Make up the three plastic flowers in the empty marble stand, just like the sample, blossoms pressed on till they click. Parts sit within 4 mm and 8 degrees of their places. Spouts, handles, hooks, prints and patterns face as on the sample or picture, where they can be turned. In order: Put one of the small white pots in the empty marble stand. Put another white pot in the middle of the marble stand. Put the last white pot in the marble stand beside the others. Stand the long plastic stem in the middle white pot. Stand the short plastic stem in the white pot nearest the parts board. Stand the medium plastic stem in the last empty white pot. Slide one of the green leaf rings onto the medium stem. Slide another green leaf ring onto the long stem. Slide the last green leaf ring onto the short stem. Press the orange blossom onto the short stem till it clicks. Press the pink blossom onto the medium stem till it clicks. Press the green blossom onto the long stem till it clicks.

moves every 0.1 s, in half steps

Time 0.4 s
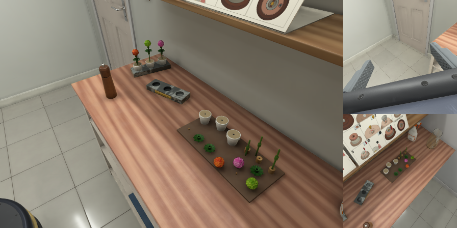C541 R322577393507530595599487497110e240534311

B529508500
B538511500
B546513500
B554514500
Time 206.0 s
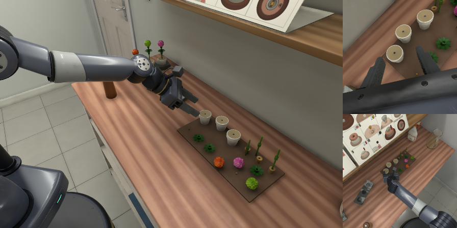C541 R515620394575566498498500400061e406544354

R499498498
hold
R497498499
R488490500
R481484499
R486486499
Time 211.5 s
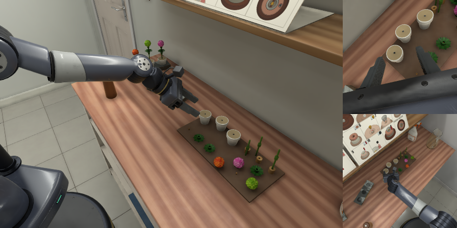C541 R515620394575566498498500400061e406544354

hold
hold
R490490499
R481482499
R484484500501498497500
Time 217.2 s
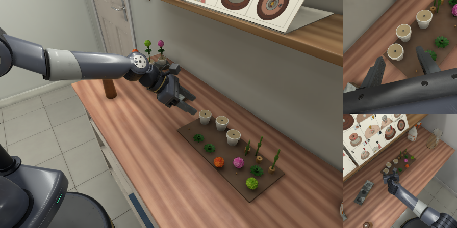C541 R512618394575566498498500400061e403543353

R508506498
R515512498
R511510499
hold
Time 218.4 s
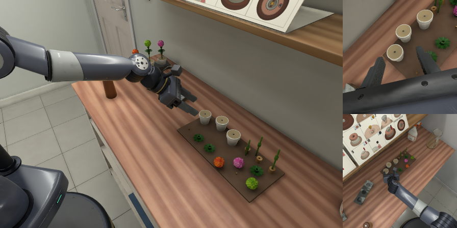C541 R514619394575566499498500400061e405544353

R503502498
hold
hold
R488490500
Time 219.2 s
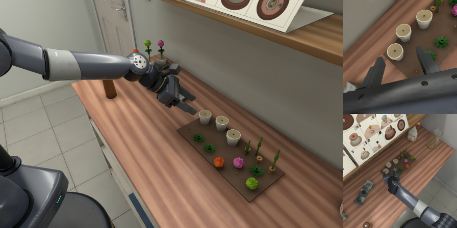C541 R513618394575566499498500400061e403543353

R515512498
R512510498
hold
hold
hold
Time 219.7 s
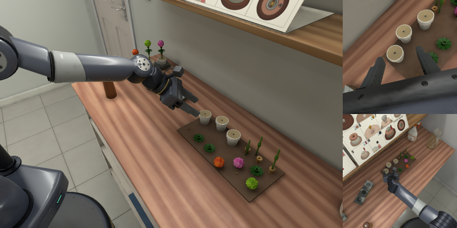C541 R515620394575566499498500400061e406544354

R490490499
R481484499
R484486500
R495496498
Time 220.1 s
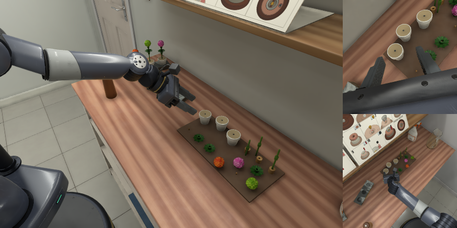C541 R512618394575566499498500400061e403543353

R508506498
R517512497
R512510498
hold
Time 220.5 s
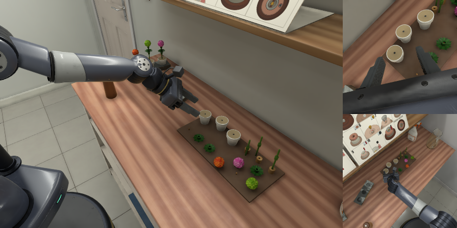C541 R515620394575566499498500400061e406544353

hold
R488490500
R481484499500502500500
R486486499
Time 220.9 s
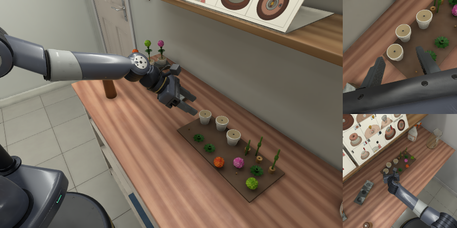C541 R513618394575566498498500400061e404543353

R496496500
R508506498
R515512498
R512510498
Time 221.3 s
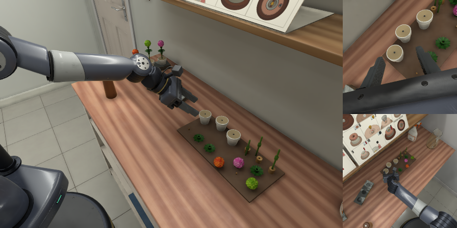C541 R515620394575566498497500400061e405544354

hold
R499498498
hold
R497498499
R488490500
R481484499
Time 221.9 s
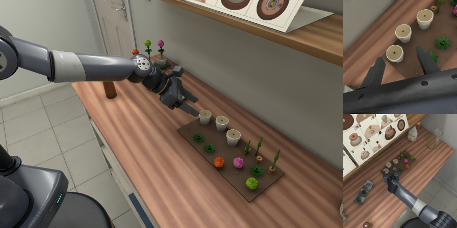C541 R515620394575566498497500400061e405544353

R486486499
R495496498
R508506498
R515512498
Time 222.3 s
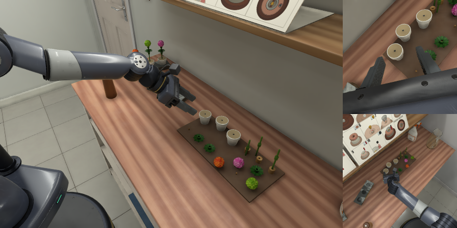C541 R513618394575566498498500400061e404543353

R512510498
hold
R499498498
hold
R497498499
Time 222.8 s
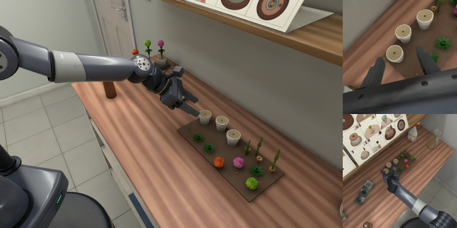C541 R515620394575566498497500400061e406544354

R488490500
R481484499
R486486499
R496496500
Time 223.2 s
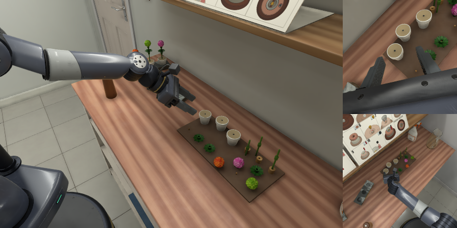C541 R512618394575566498498500400061e403543353

R509506500
R515512498
R511510496
R503502498501498497500
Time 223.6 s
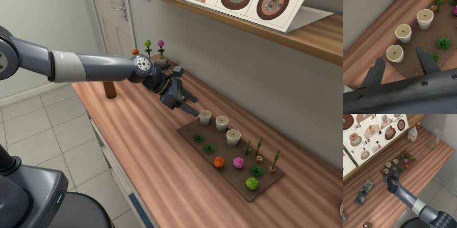C541 R515620394575566498498500400061e406544354

hold
R497498499500500500500
hold
hold
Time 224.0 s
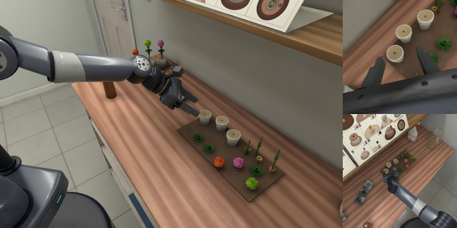C541 R515620394576565498498500400061e406544354

R490490499
R481484499
R486486499
R496496497
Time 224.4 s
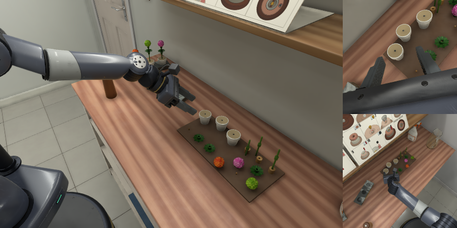C541 R512618394576565498498500400061e403543353

R508506498
R515512498
R512510498
R503502498
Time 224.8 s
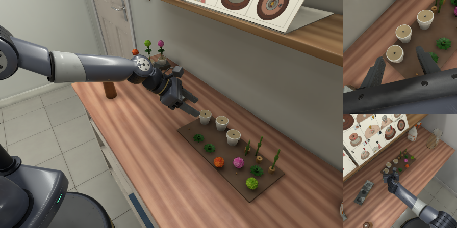C541 R515620394576565499498500400061e406544354

hold
hold
R488490500
R481484499
R486486499
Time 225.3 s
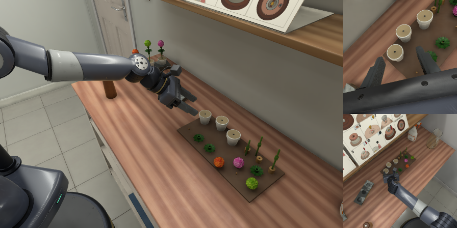C541 R514619394576565498498500400061e404543353

hold
R506506499
R515512498
R512510498
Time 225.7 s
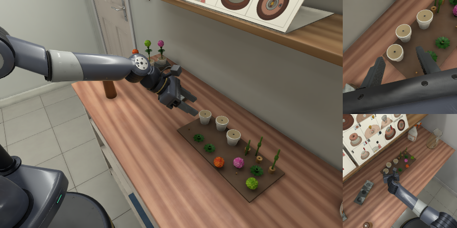C541 R514619394576565498498500400061e405544353

hold
R499498498
hold
R497498499
R490490499
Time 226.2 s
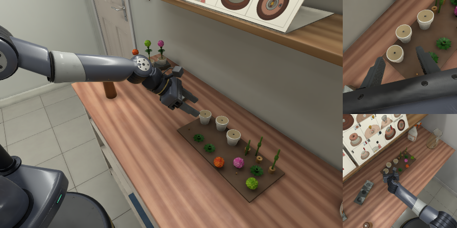C541 R515620394576565498498500400061e406544354

R481484499
R486486499
hold
R508506498501500502500
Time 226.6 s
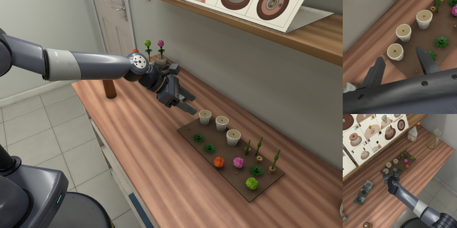C541 R513618394576566499498500400061e403543353

R515514498
R512510498
hold
hold
hold
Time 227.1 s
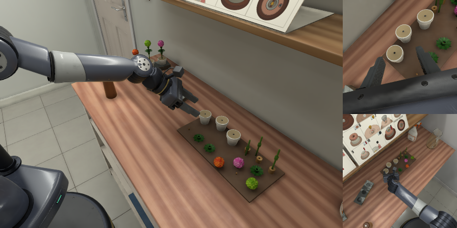C541 R515620394575566499498500400061e406544353

R490490499
R481484499
R484486500
R496496500
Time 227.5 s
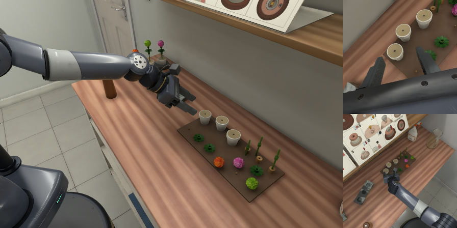C541 R512618394575566499498500400061e403543353

R509506500
R515512498
R512510498
hold
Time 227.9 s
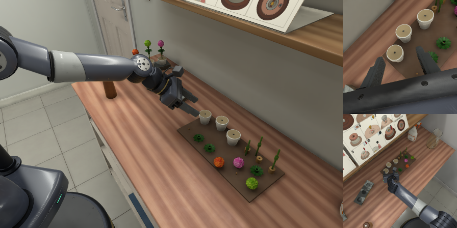C541 R515620394575566499498500400061e406544354

R499498498
hold
R497496499
R488490500
R481484499
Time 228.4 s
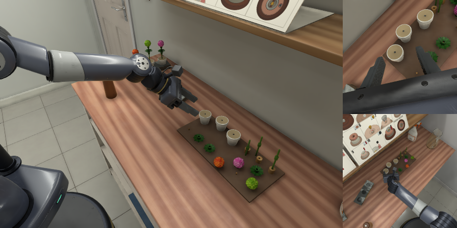C541 R514619394575566499498500400061e405544353

R486488499
hold
R508506498
R515512498
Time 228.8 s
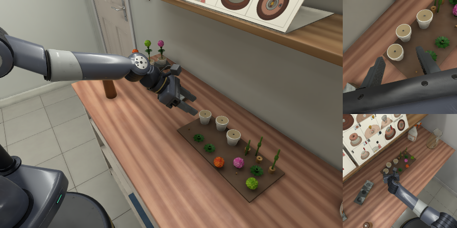C541 R514619394575566499498500400061e404543353

R512510498
R503502498499500498500
hold
hold
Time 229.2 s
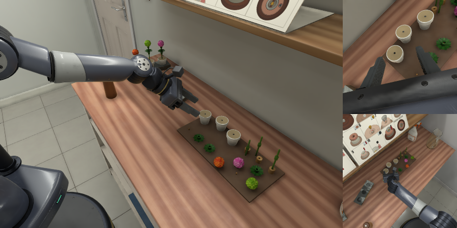C541 R515620394576566498498500400061e406544354

R488490500
R481484499
R486486499
hold
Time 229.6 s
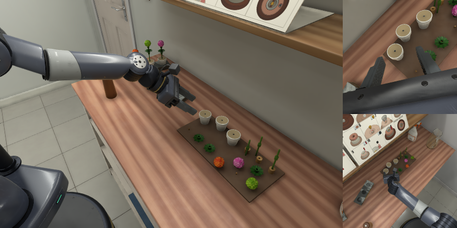C541 R512618394576565498498500400061e403543353

R508506498
R515512498
R512510498
hold
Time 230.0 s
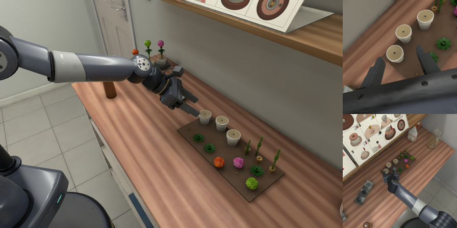C541 R515620394575566498498500400061e406544354

hold
hold
R488490500
R481484499
R486486499
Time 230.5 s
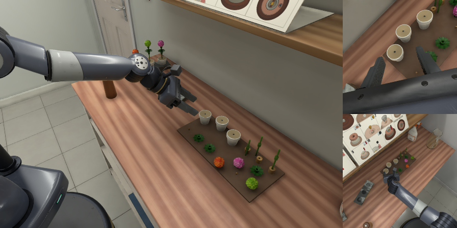C541 R513618394576565498498500400061e404543353

hold
R508506498
R515514498
R512512498
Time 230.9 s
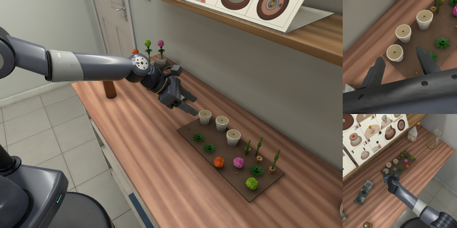C541 R514619394575566498498500400061e405544353

hold
hold
hold
R488490500
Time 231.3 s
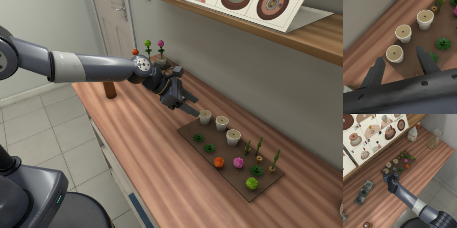C541 R515620394575566498498500400061e406544354

R481482499
R486484499
R496496500501502502500
R507508501
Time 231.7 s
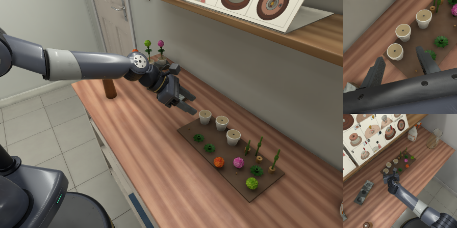C541 R513618394575566498497500400061e404543353

R515512498
R511510496
hold
hold
hold
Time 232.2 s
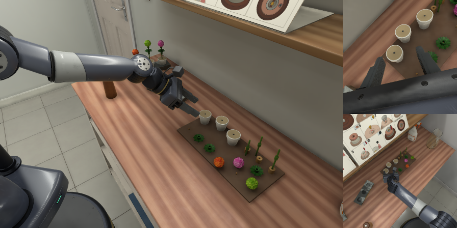C541 R515620394575566498497500400061e406544354

R490490499
R482482501
R484484500
R495496498
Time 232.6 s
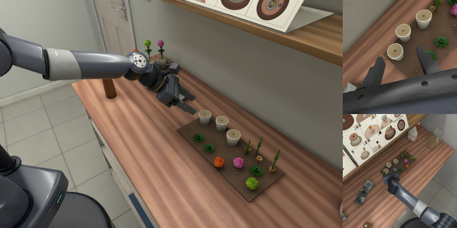C541 R512617394575566498497500400061e403543353

R508508498502498499500
R517514497
R512510498
hold
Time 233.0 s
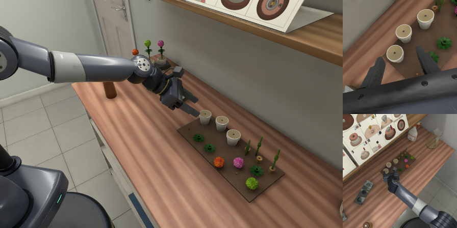C541 R515620394575566499498501400061e406544353

hold
R488490500
R481482499
R486486499
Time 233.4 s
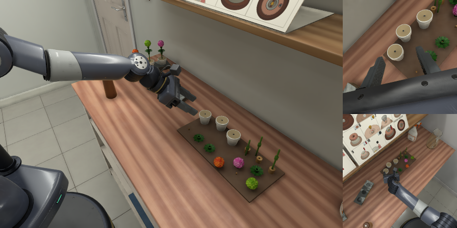C541 R513618394575566499498501400061e404543353

hold
R508506498497500499500
R515512498
R511510499
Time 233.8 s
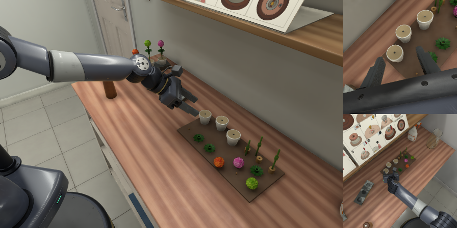C541 R514619394576566498498499400061e405544353

R503502498
hold
hold
R488490500
R481484499
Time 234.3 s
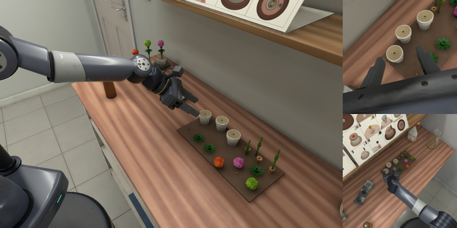C541 R514619394576566498498499400061e405544353

R484486500
R496496500
R508506498503502501500
R517512497
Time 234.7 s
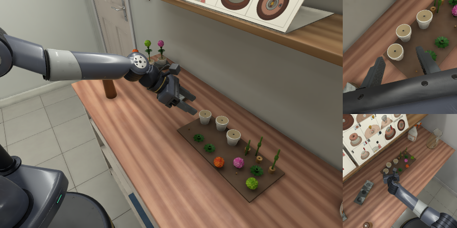C541 R513618394575566498498500400061e404543353

R512510498500500500500
hold
hold
R488490500
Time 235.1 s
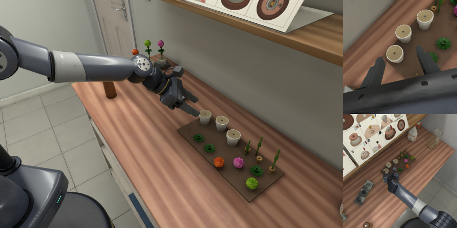C541 R515620394575566498498500400061e406544354

R481484499
R486486499
hold
R508506498
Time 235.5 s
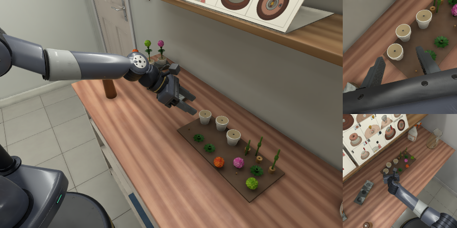C541 R513618394575566498498500400061e403543353

R515512498
R512510498
hold
R499498498
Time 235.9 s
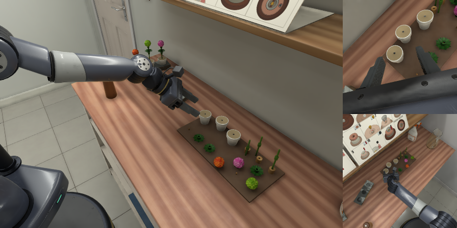C541 R515620394575566498498500400061e406544354

hold
R497498499
R488490500
R481484499
R486486499
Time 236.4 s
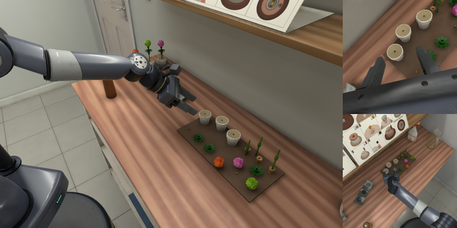C541 R513618394575566498498500400061e404543353

R496496500
R508506498
R515514498
R512510498
